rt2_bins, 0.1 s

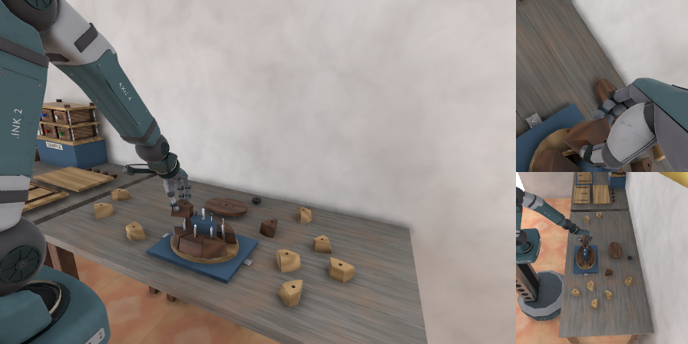R 520 53 139, 4 -9 -99, 98 22 2, 39, tips 15 18 124, 24 72 125, 6 74 125. Base. Camera -89 -432 514, 88 34 -34, 37 -93 3

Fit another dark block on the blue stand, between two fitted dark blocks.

0 128 128 126 128 128 128 189 128 128 128 128 128 128 128 128 128 128 128 128
